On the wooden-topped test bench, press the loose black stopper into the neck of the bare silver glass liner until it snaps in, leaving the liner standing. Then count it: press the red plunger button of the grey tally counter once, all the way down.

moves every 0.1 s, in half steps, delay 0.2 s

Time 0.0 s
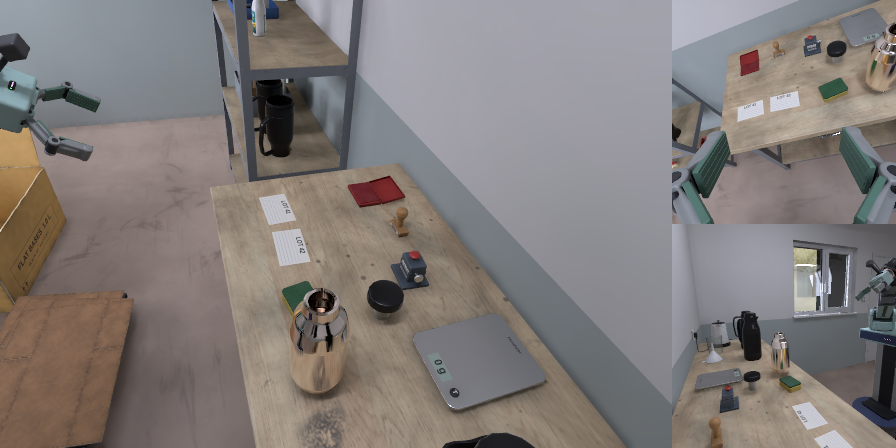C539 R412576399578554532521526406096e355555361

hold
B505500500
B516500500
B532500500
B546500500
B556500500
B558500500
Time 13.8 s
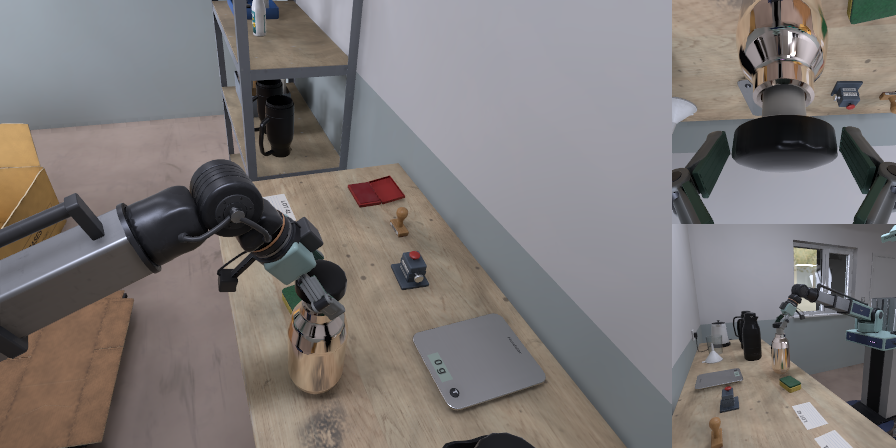C539 R504613356555582517471500596096e452573335

R512424524500498498500
R530420548500498498460
R555444577500498498460
R575474595500498498460
R585502607500498498460
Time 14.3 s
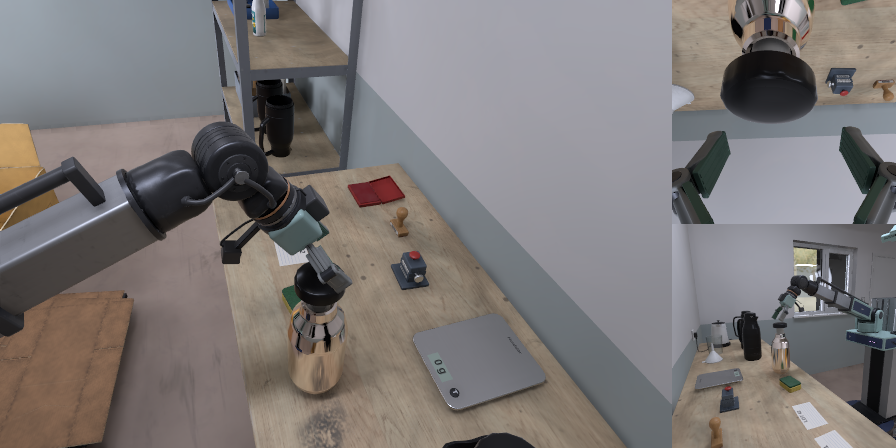C539 R507601361556581517470500595095e454564338

R586514609500498498460
R587520607502500498460
R585526607502498498460
R585536605
R584544600500498498500
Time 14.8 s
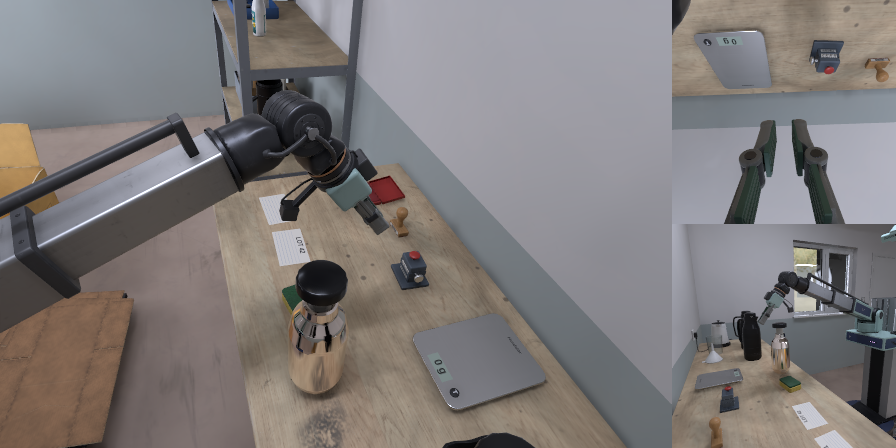C539 R525602384556581518469500595007e471562359

R581556594
R579564591
R574578584500498498500
R571586578
R565600570503498496500
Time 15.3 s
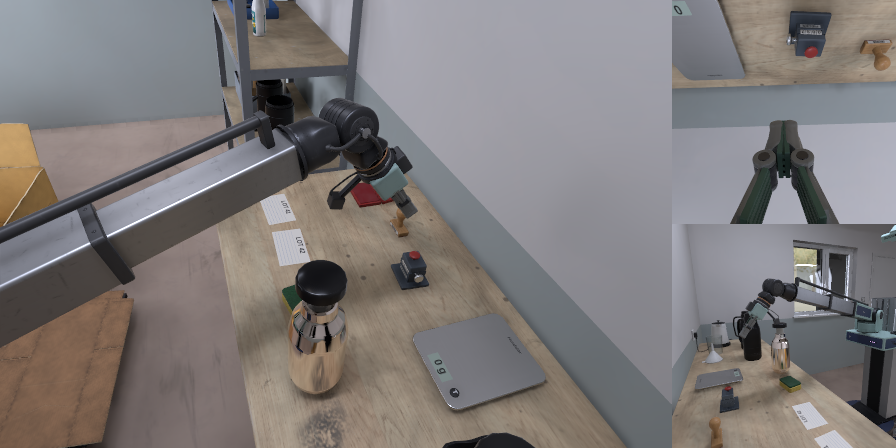C539 R543613406557580519468500595000e489570379

R556606563
R541610552
R527606541
R514586527
R503562515500498498500
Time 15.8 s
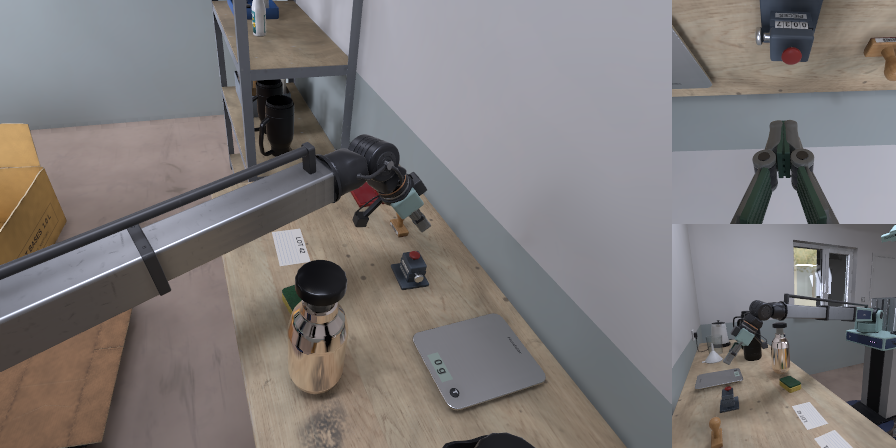C539 R556635420558579520468500595000e502590393

R499536506
hold
R500502500500500500500
hold
hold
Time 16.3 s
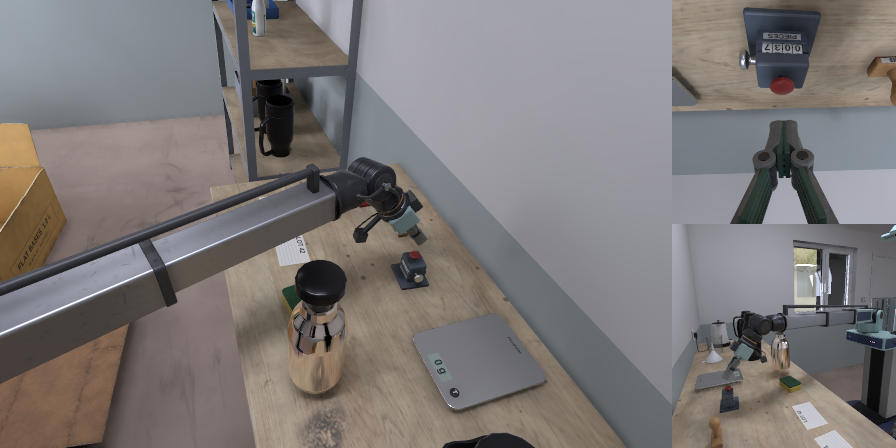C539 R556646423558579521467500594000e503602396

hold
R500520500
R500536500
R500548500
R500542500
R500534500
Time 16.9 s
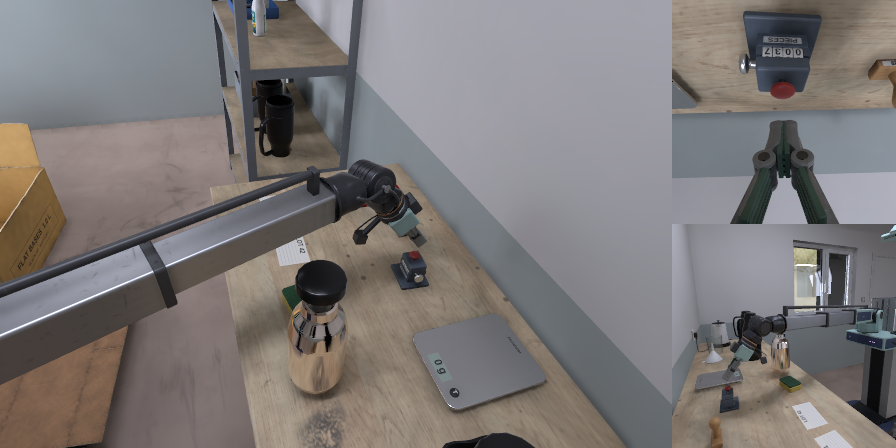C539 R557649423558579521467500594000e503604396

R500528500
R500524500
R500520500
R500516500
hold
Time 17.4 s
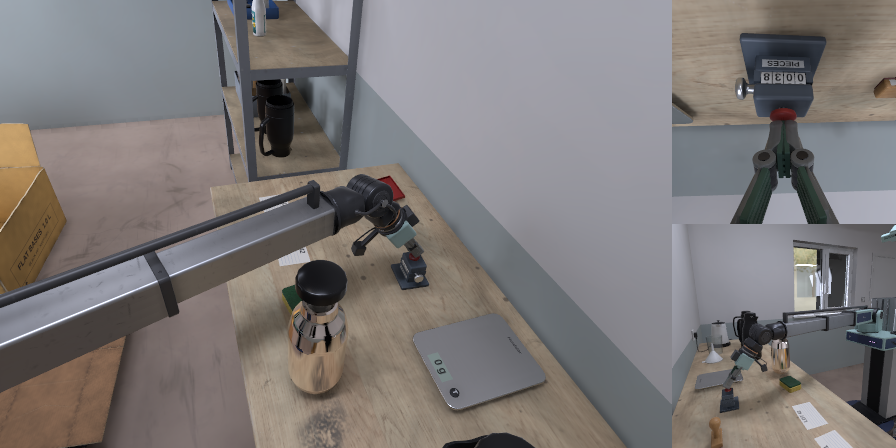C539 R557656423558579521467500594000e503611396

hold
R500492500
R498470500500500502540
R492438497500500502540
R483416493500500500540
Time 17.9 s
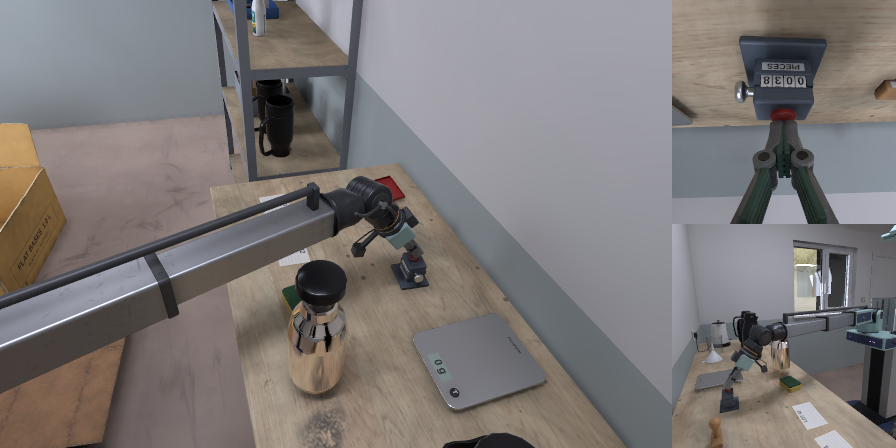C539 R557656423558579521467500594000e503612396

R471402491500500500540
R458402486500500500540
R454410486500500500540
R456424484500500500540
R466442488500500500540
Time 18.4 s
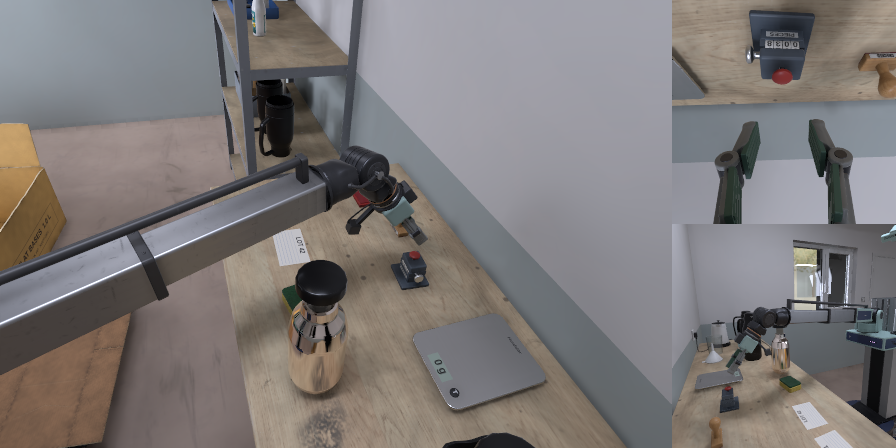C539 R551637421558579521467500594045e499596395

R475460491500500500535
R487476496
hold
R500498500
hold
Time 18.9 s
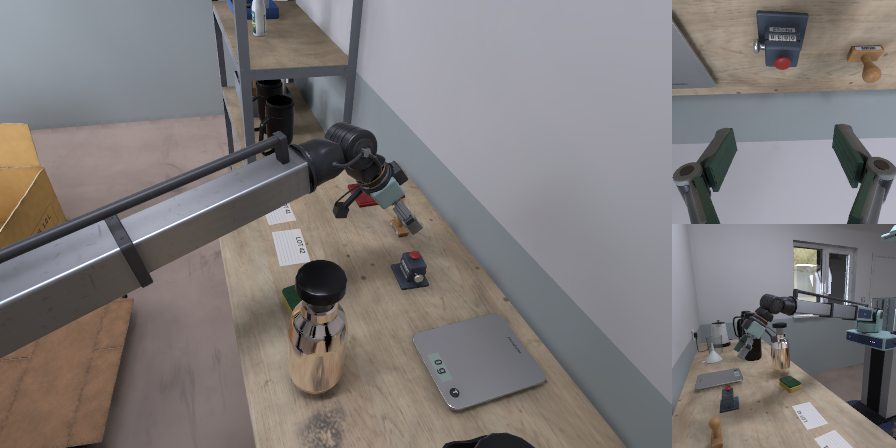C539 R545627419558579521467500594090e492585392

hold
hold
hold
hold
hold
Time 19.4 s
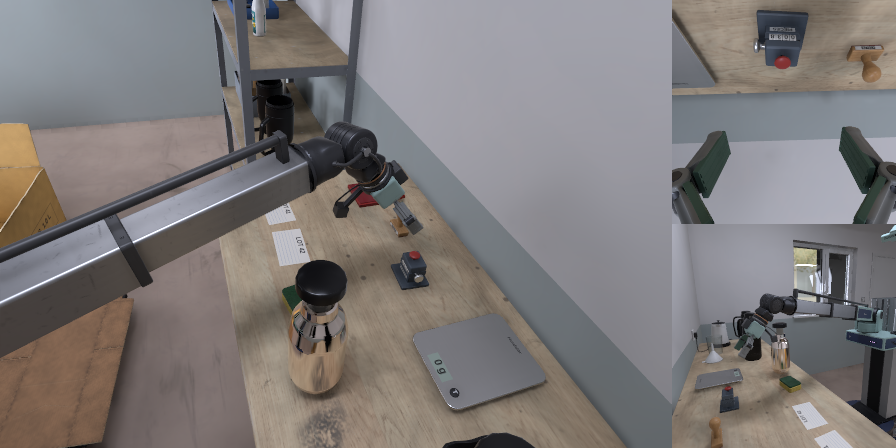C539 R545627419558579521467500594096e492585392

hold
hold
hold
hold
hold
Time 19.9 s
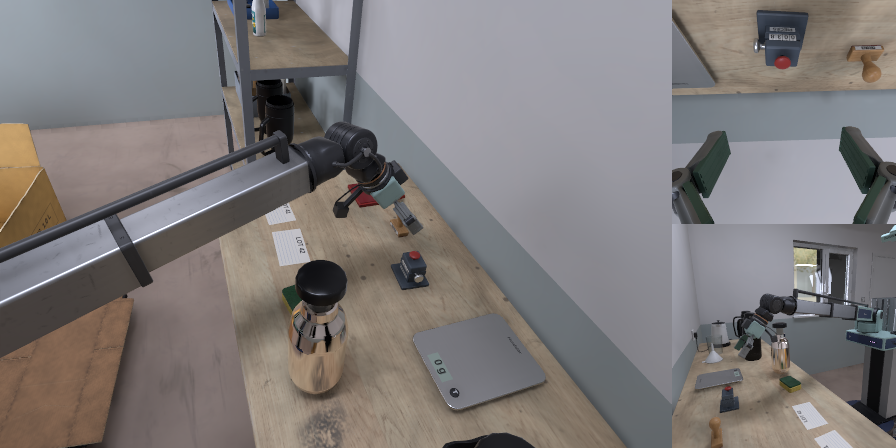C539 R545627419558579521467500594096e492585392

done
